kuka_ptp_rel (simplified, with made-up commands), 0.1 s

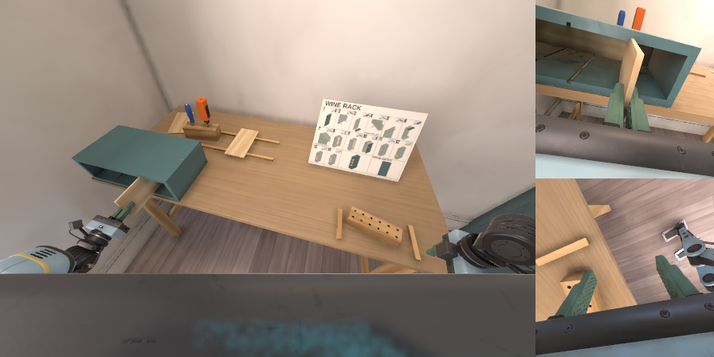R joints 39 98 -61 128 73 -58 -28, 252 -455 120, 0 0 -100, -90 43 0, 80. L joints 46 63 -89 60 -112 -60 14, 485 526 66, 96 -28 0, -28 -96 0, 5. Torso joints 492. Base. Head 0 50. Camera 125 0 651, 64 0 -77, 0 -100 0

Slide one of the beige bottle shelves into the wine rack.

L: PTP_REL {A1 1.65, A2 -2.14, A3 0.10, A4 -2.56, A5 -0.89, A6 1.41, A7 1.22}
L: GRIP(0.0)
